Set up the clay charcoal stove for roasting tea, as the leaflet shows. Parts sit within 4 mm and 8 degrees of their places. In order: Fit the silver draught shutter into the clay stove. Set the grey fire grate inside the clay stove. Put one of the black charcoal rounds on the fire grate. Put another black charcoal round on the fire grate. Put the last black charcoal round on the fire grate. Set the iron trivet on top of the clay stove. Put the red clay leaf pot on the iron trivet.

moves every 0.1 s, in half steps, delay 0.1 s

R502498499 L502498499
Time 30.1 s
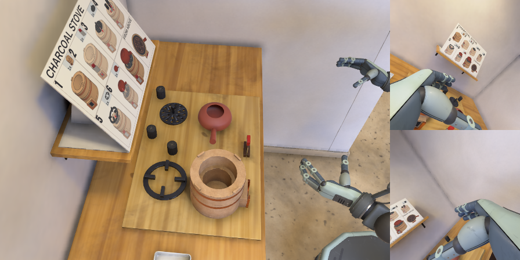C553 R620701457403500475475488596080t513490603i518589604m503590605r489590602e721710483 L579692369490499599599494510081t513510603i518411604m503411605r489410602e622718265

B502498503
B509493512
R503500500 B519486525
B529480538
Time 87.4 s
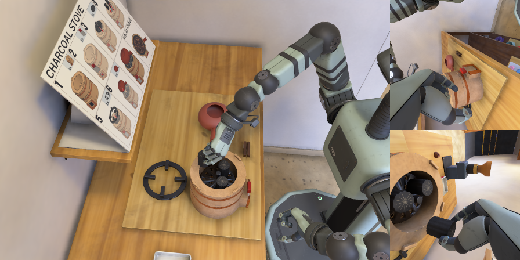C553 R509726395438579506489499401019t512517605i512560605m505538552r492536546e594673461 L558736344438579505493500400025t512486604i513435605m505463562r491466556e639720291

hold
R502498503
hold
hold
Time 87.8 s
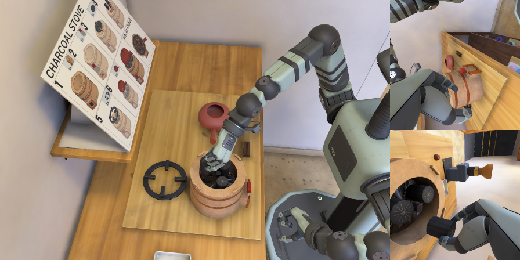C553 R510728393438578505490499400019t512517605i512560605m505538552r492536546e593673460 L558736344438579505492500400025t512486604i513435605m505463562r491466556e639720291

hold
R501498504
R502498506
R502498506
hold
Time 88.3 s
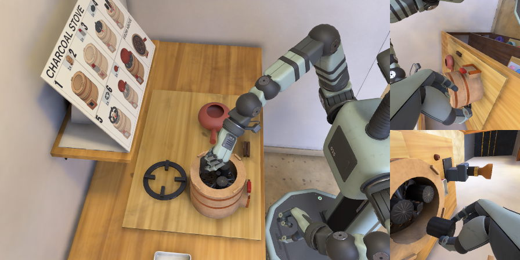C553 R510728393438578505490499400019t512517605i512560605m505538552r492536546e593673460 L558736344438579505492500400025t512486604i513435605m505463562r491466556e639720291

hold
hold
R504512499502500499500
R508526497
R508542497
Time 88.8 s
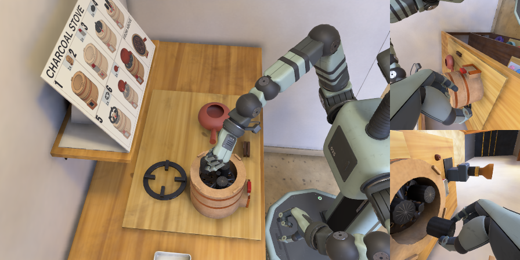C553 R510729393438579505490499400019t512517605i512560605m505538552r492536546e593673460 L558736344438579505492500400025t512486604i513435605m505463562r491466556e639720291

R506552501
R502552503
R501542504
R502530503
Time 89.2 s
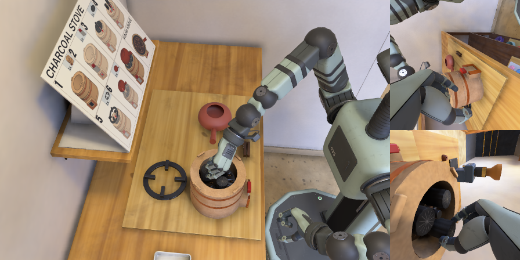C553 R511740392439579505490499400019t512517605i512560605m505538552r492536546e591675459 L558736344438579505492500400025t512486604i513435605m505463562r491466556e639720291

R502520503t500509498i501492498
Rt500503500i500497500
R502502503t500499500i500501500
hold
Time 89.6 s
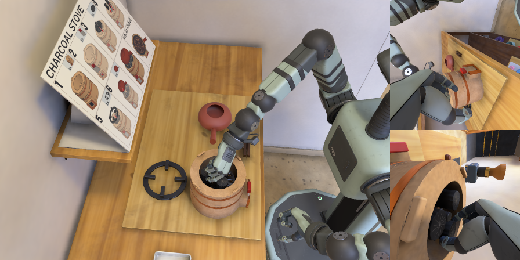C553 R511743393438579505490499400020t512517605i512561605m505538552r492536546e589676458 L558736344438579505492500400025t512486604i513435605m505463562r491466556e639720291

Rt501499500
Ri500501500
Rt500497500i500503500
Rt500495500i500506500m500499503r500499502
Rt500496500i500505500m500499506r500498505
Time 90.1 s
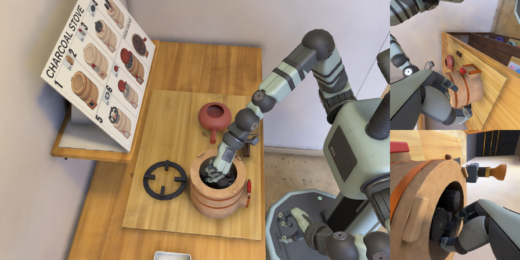C553 R511743393439579506490499400022t512515605i512563605m505538552r492536546e589676458 L558736344438579505492500400025t512486604i513435605m505463562r491466556e639720291

Ri500503500m500499507r500498506
Rm500499506r500498505
Rm500500504r500499504
Rr500500503
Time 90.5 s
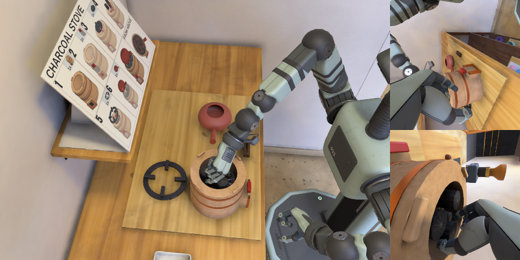C553 R511743393439579506490499400028t512511605i512567605m505536559r492534552e589676458 L558736344438579505492500400025t512486604i513435605m505463562r491466556e639720291

Rm500500502
Rm500500501
R501494502
R501474502
R496450505t500499500i500502500e506496515
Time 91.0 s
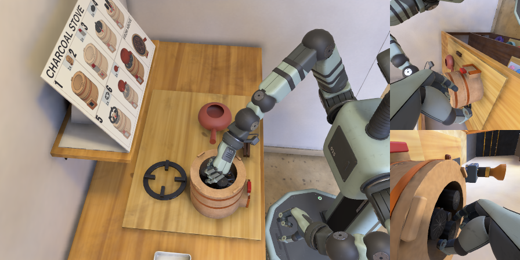C553 R511743393439579506490499400028t512511605i512567605m505536562r492534555e589676458 L558736344438579505492500400025t512486604i513435605m505463562r491466556e639720291

R476436524496498498500t500496500i500504500e492500530
R447440549494498495500
R421462572491500491500
R411492582489500491500
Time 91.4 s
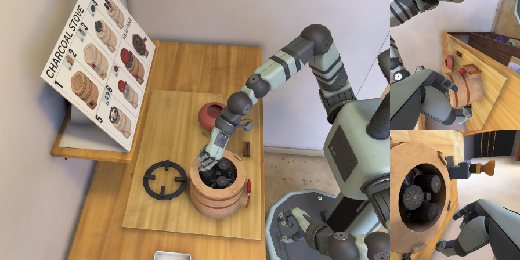C553 R503731399440580503491497400032t512508605i512571605m505536562r492534555e588675463 L558736344438579505492500400025t512486604i513435605m505463562r491466556e639720291

R417536577489498491500
R433576564489498491500
R452606546490500492500
R464616535490500492500
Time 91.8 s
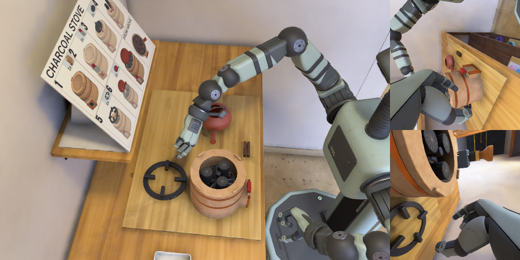C553 R487741414446584496491490401033t512508605i512571605m505536562r492534555e575685473 L558736344438579505493500400025t512486604i513435605m505463562r491466556e639720291

R473618528490498492500
R477610526490498492500
R482584520492500496500
R489556512495500496500
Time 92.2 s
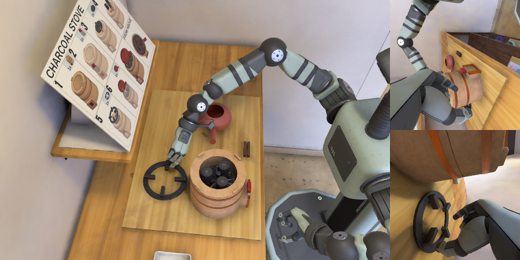C553 R481765419451587490491484402033t512508605i512571605m505536562r492534555e564699477 L558736344438579505492500400025t512486604i513435605m505463562r491466556e639720291

R497526507
hold
R501498502
R501498502
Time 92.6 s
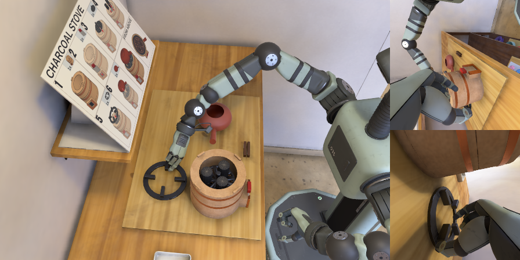C553 R480771420452587489491483402033t512508605i512571605m505536562r492534555e561704478 L558736344438579505492500400025t512486604i513435605m505463562r491466556e639720291

R500500500
R493504500
R486508500500498500500
R486514500
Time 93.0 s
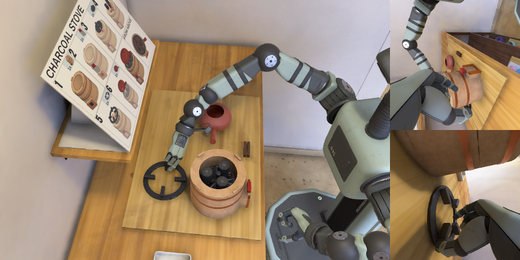C553 R478771420452587489491483402033t512508605i512571605m505536562r492534555e560705477 L558736344438579505492500400025t512486604i513435605m505463562r491466556e639720291

R487518499
R494512499
R500504500
hold
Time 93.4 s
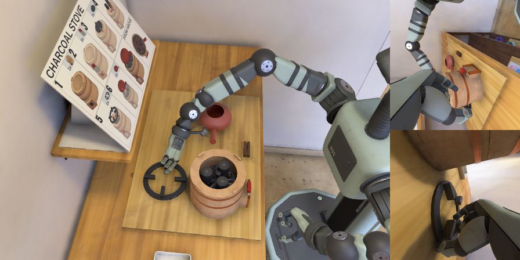C553 R476775420452587489492483402033t512508605i512571605m505536562r492534555e558709476 L558736344439579505492500400025t512486604i513435605m505463562r491466556e639720291

hold
R502498503
Rt500502500i500498500
Rt500505500i500495500
R504498502
Rt500504500i500495500
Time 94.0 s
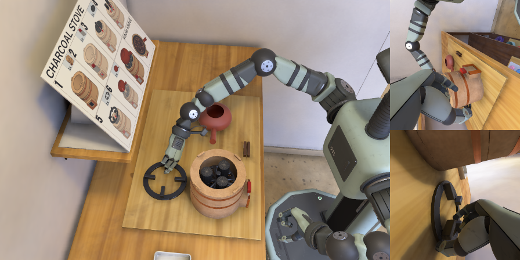C553 R476774420452587489492483402031t512509605i512569605m505536562r492534555e558709476 L558736344438579505492500400025t512486604i513435605m505463562r491466556e639720291

Rt500504500i500495500
Ri500495500
R501498502t500504500i500495500
Rt501504500i501500500
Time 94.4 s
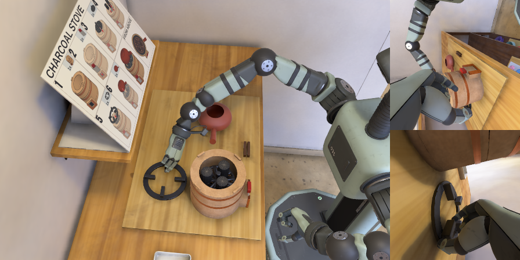C553 R476774420452587489492483402024t512513605i512564605m505536562r492534555e558708476 L558736344438579505492500400025t512486604i513435605m505463562r491466556e639720291

Rt501505500
Rt501505500i500501500
Rt501509498i501489498m500500499
Rt502517496i502478495m500500497r500500498
Rt503525492i504470490
Rt502517495i502479494m500500497r500500497
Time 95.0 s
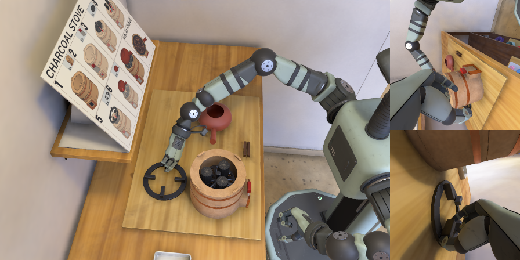C553 R476774420452587489492483402019t512517604i513563605m505536561r492534555e558709476 L558736344438579505492500400025t512486604i513435605m505463562r491466556e639720291

Rt501510498i501488497m500500497
Rt501512498i500486497r500500498
Rt501511498i501488498m500500497r500500498
Rr500500498
Rm500500497r500500498
hold
Rt502511498r500501498
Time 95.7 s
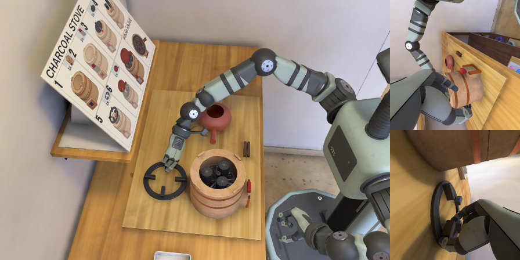C553 R476774420452587489492483402020t512516604i513561605m505537555r492534550e558708476 L558736344438579505492500400025t512486604i513435605m505463562r491466556e639720291

Ri501488497m500501499
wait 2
Rt501506499i501494499
Rt500501500i500500501m500499500
Rt500499500i500501500
hold
Rt500499500i500501500
Rt500499500i500501500
Rt500497500i500502500
hold
Rt501497500
Rt501499500
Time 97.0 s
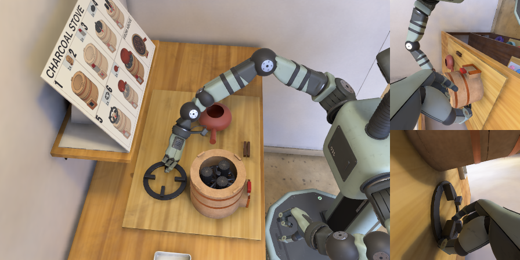C553 R476774420452587489492483402026t512512604i513565606m505537553r492535548e558709476 L558736344438579505492500400025t512486604i513435605m505463562r491466556e639720291

Rt501504500i500496500m500500509r500499507
Rt501506500i500495500
Ri500495500
Rt500505500i500499500
Ri501493499
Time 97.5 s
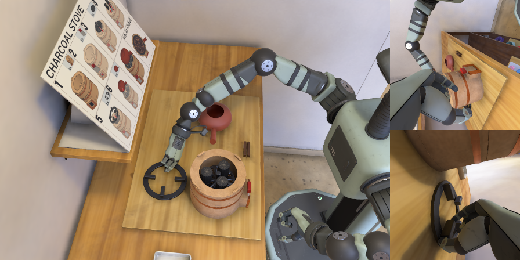C553 R476774420452587489492483402021t512516605i513563606m505536562r492534555e558709476 L558736344438579505492500400025t512486604i513435605m505463562r491466556e639720291

Rt501515497i502483496m500500498r500500498
Rt503524493i504474491m500500497
Rt503526492i503473490r500500498
Rt503527491i503472490m500500497r500500498
Rm500500497r500500498
Ri505473491r500500498
Rm500500497r500500498
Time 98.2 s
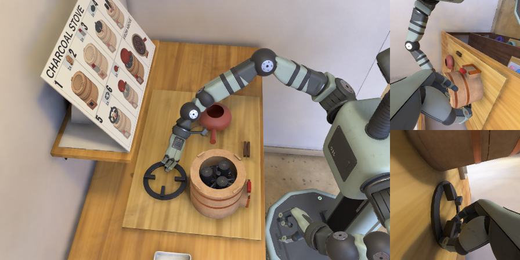C553 R476774420452587489492483402019t511517604i512561605m505537557r492534552e558708476 L558736344438579505492500400025t512486604i513435605m505463562r491466556e639720291

hold
Rt502520495i500479494m500500498r500500498
Rt502523494i500476492m500500498r500500498
Rt503525493i501474491
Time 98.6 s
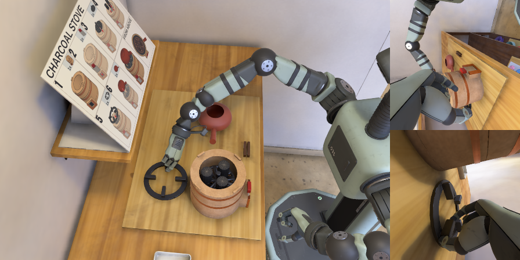C553 R476774420452587489492483402019t512517604i514561605m505537555r492534549e558708476 L558736344438579505492500400025t512486604i513435605m505463562r491466556e639720291

Rt504523494i503476493m500501498r500501498
Rt505526492i504474491
Rt505527491i504473490
Rt504524493i502476492r500501499
R504492502t502522494i499478493
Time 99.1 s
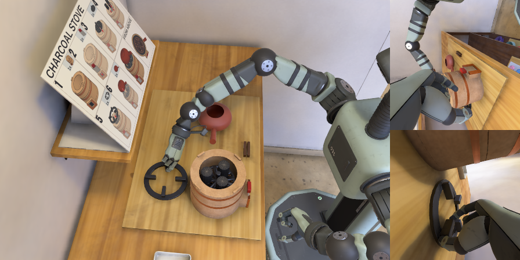C553 R476774420452587489492483402019t514517604i518560606m505538553r492535547e558708476 L558736344438579505492500400025t512486604i513435605m505463562r491466556e639720291

R504480502t501525493i497475491
R500456500t502523494i499477493
R495432496t504525493i502476492
R493416493t505528491i505474491
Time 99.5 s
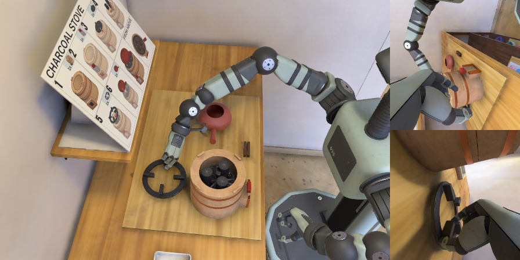C553 R476769420453587489492484402020t512516604i512561605m505538553r492536547e559707476 L558736344439579505492500400025t512486604i513435605m505463562r491466556e639720291

R489404491497500502500
R486398488i503473490
R488394486
R500396486
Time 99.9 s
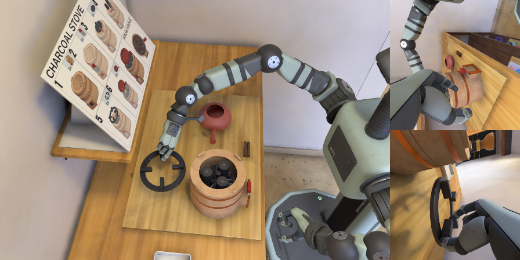C553 R473750417452587489492483402019t511517604i518561606m505538553r492536547e561702474 L558736344438579505492500400025t512486604i513435605m505463562r491466556e639720291

R514398485t508528491
R530402484
R545406483
R555418484
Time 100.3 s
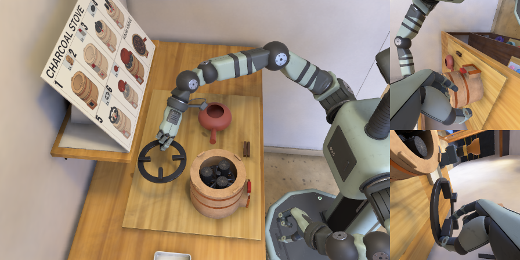C553 R476730414452587489492483402020t513517604i517561606m505538553r492536547e565697470 L558736344439579505492500400025t512486604i513435605m505463562r491466556e639720291

R558434486e538458512
R564454487
R569472491
R576490491t506528491
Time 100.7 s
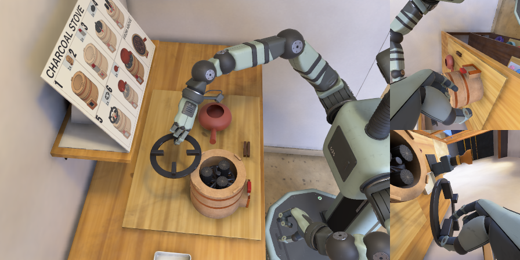C553 R488718410452587489492483402020t514516604i517561606m505538553r492536547e574687472 L558736344438579505492500400025t512486604i513435605m505463562r491466556e639720291

R584506490
R589522491496500501500
R589536491
R581540494498500501500
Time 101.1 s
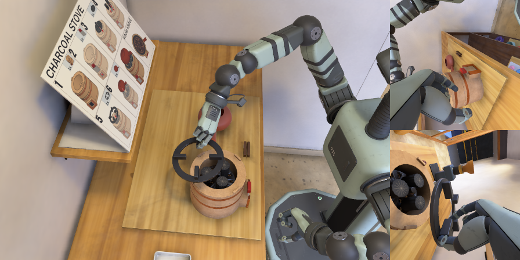C553 R505722407451587488492482402020t515516605i517561606m505538553r492536547e585678477 L558736344438579505492500400025t512486604i513435605m505463562r491466556e639720291

R568534496
R552526498t506528491
R536518499
R523510501
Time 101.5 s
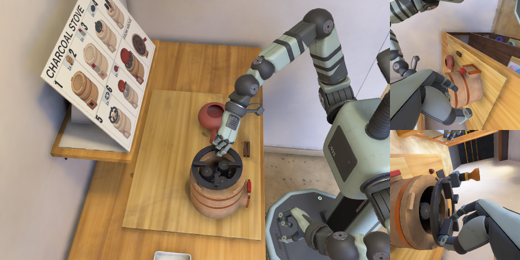C553 R518729405451586488492482402020t516516605i517561606m505538553r492536547e593674480 L558736344438579505492500400025t512486604i513435605m505463562r491466556e639720291

hold
hold
R504494502
hold
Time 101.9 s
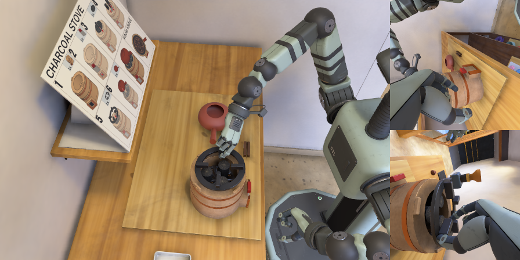C553 R520730405451586488492482402020t517516605i517561606m505538553r492536547e595674480 L558736344438579505492500400025t512486604i513435605m505463562r491466556e639720291

R504502502497500507500
R503512505495498518500
R502520506497498519500
R502520506496500512500
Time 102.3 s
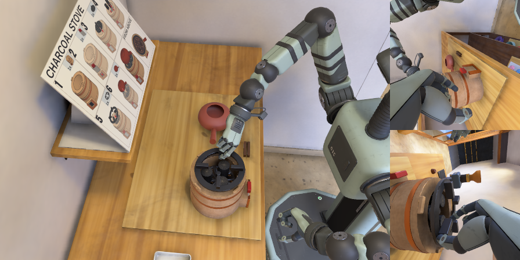C553 R520732405445582487494481402020t518516605i517561606m505538553r492536547e595673481 L558736344438579505492500400025t512486604i513435605m505463562r491466556e639720291

R502518503499500506500t501515497i498485496
Rt501500500i500499500
Rt500499500i500501500
hold
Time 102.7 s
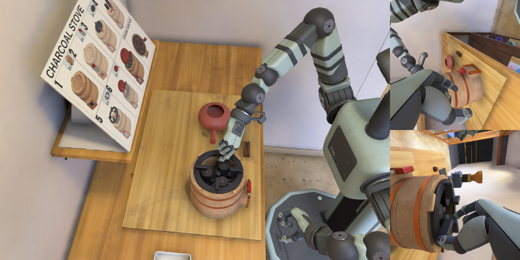C553 R519735405442580487495480402022t517515605i516561606m505538553r492536547e594674481 L558736344438579505492500400025t512486604i513435605m505463562r491466556e639720291

Rt500500499i501501500
Ri501501500
Rt500495500i501505500
Rt498494500i498506499m500499504r500499504
Rt496496500i496504499m500500505r500499505
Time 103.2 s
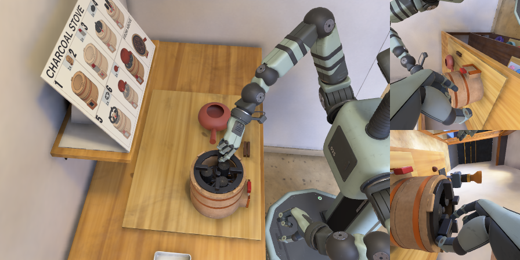C553 R519735405442580486495480402025t517513604i518564606m505538553r492536547e594674481 L558736344438579505492500400025t512486604i513435605m505463562r491466556e639720291

Rt496500500m500500505r500500506
Ri497500500m500500505r500499505
Rm500500505r500499504
Rt499501500
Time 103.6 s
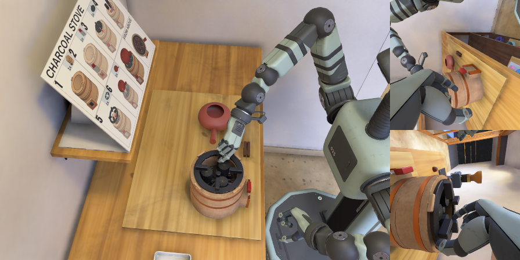C553 R519735406442580486495480402030t514510604i514568605m505537558r492535553e594674481 L558736344438579505492500400025t512486604i513435605m505463562r491466556e639720291

Rm500500502
hold
R501492502
R501478502
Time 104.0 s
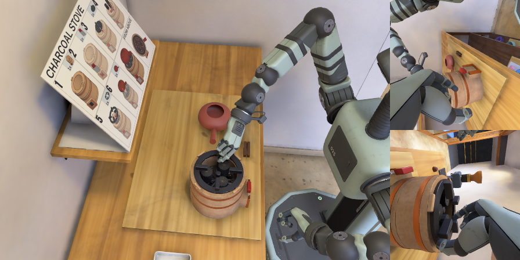C553 R519735406442580487495480402029t513511604i513568605m505537562r492534555e594674481 L558736344438579505492500400025t512486604i513435605m505463562r491466556e639720291

R501462502
R502450503
R502450503
R501462502
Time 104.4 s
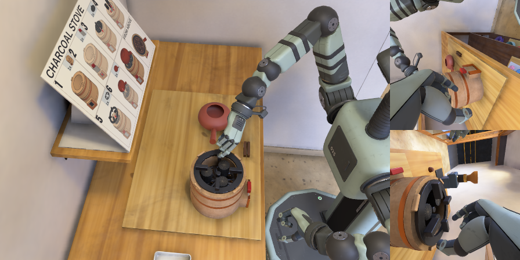C553 R519727406442580486495480402029t513511604i513568605m505537562r492534555e597673481 L558736344438579505492500400025t512486604i513435605m505463562r491466556e639720291

R501476502
R501490502
hold
hold
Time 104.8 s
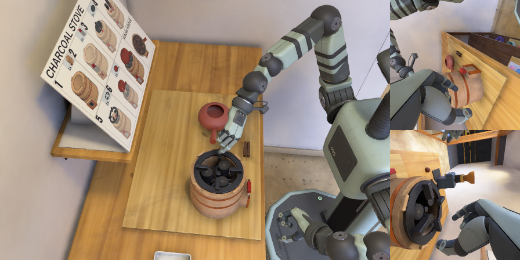C553 R519723405442580486495480402029t513511604i513568605m505537562r492534555e599672481 L558736344438579505492500400025t512486604i513435605m505463562r491466556e639720291

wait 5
Rt500499500i500501500m500500501
Rt500495501i501506501m499500510
Rt500487501i504513501m499511529
Rt500482499i505518499m499537540
Rt500484498i505514498m501549532
Ri504508498m501541515
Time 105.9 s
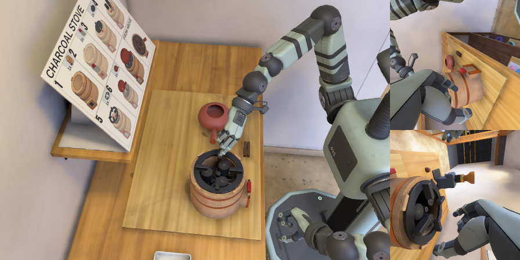C553 R519723405442580486495480402051t513500605i516581606m504546590r492534555e599672481 L558736344438579505492500400025t512486604i513435605m505463562r491466556e639720291

Rm501524502
hold
hold
hold
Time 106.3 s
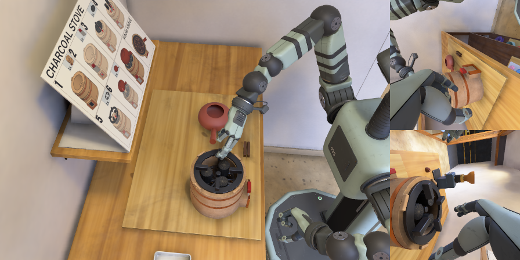C553 R519723405442580486495480402080t512490603i520589604m505588605r492534555e599672481 L558736344438579505492500400025t512486604i513435605m505463562r491466556e639720291

R506506523502498499500t500508501i500497501m500496500
R509512548504494499500t500511501i500493501m500492500e504508537
R514522576507490500500t500513501i500490501m500489500e510512556
R517530593510488500500t500512500i500489500m500489500e513516564
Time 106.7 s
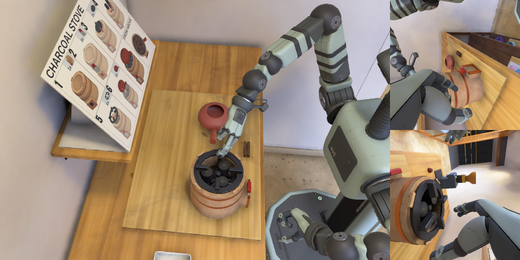C553 R520725409442581487497482402077t513496604i520586605m505586605r492534555e599673485 L558736344438579505492500400025t512486604i513435605m505463562r491466556e639720291

R518540592512486499500t500512500i500490499m500489500e509524572
R516548586512486499500t500512500i500490500m500489500e499534576
R515568580512486499500t500512500i500490500m500489500e494536568
R514584576512486499500t500512500i500489500m500489500
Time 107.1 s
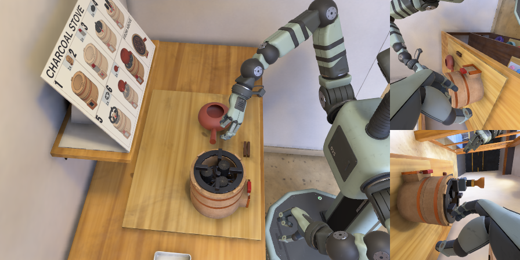C553 R523733428443582487506489401049t513510604i520572605m505572605r492534555e601678500 L558736344438579505492500400025t512486604i513435605m505463562r491466556e639720291

R513590567512486499500t500509500i500489500m500489500
R513586557512486499500t500503500m500493500
R509566540510490500500t500503500i500495500m500495500
R507544527506494501500i500498500m500499500
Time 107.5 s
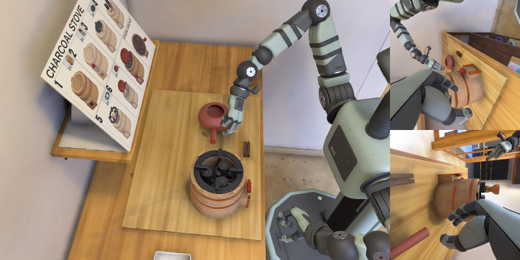C553 R525751442445583489516497401025t513521605i520559605m505559605r492534555e599684508 L558736344438579505492500400025t512486604i513435605m505463562r491466556e639720291

R505522514503496500500t501511497i500495498m500495498r500500499
R503508505t500501500i500498500m500498500r500500501
Rt501507498i500495499m500496499r500500499
Rt499496501i500502501m500501501r500500501
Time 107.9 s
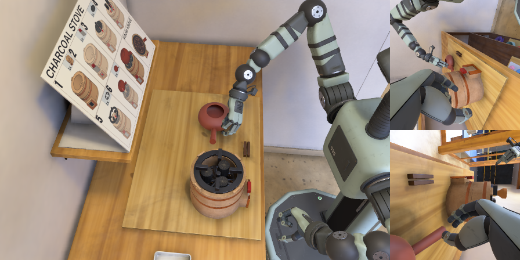C553 R526758445445583489520500402015t513527603i520555604m505555604r492534555e598685510 L558736344438579505492500400025t512486604i513435605m505463562r491466556e639720291

Ri500501501m500501501
Ri500502501m500501501
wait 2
R502498499
hold
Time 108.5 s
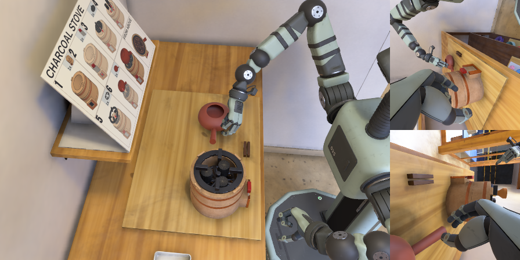C553 R526758445445583489520500402019t512524604i520556606m505556605r492534556e598685509 L558736344438579505492500400025t512486604i513435605m505463562r491466556e639720291

R501498502
hold
R501510502500502500500
R502532499
R500550497500502500500
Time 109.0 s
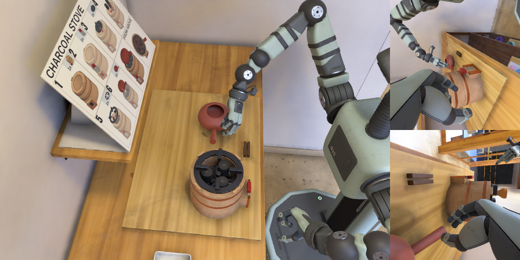C553 R526758445445583489519500402019t512524604i520556606m505556605r492534556e597685509 L558736344438579505492500400025t512486604i513435605m505463562r491466556e639720291

R497556500500502500500
R483544500500502500500
R463522499500502500500
R447504498498504501500
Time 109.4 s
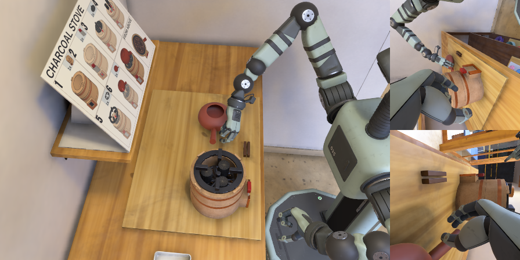C553 R524769445445583490517500402019t512524604i520556606m505556605r492534556e591688508 L558736344438579505492500400025t512486604i513435605m505463562r491466556e639720291

R443498499498506501500
R442498504500506500500
R444500510500508500500
R445500516500510500500t500498501
